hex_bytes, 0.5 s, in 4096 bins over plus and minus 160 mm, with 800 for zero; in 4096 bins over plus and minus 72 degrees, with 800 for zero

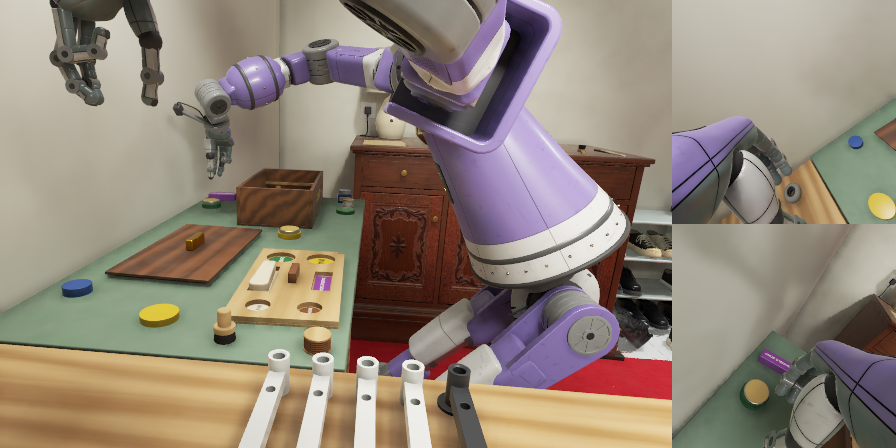R -322 199 1198, -9 100 0, 1 0 100, 40, tips 15 19 125, 24 74 125, 6 74 126, -10 40 66. L -234 -1 491, 0 100 0, 99 0 -10, 45, tips 15 -9 125, 21 -71 127, 4 -67 126, -10 -40 66. Base. Camera 1072, 1 27 96, 100 -4 0

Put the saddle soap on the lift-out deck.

8AADA78807FF8067D294B800800800800800800800800800800800800800800800800800800894800800800800800800800800800800800800800800800
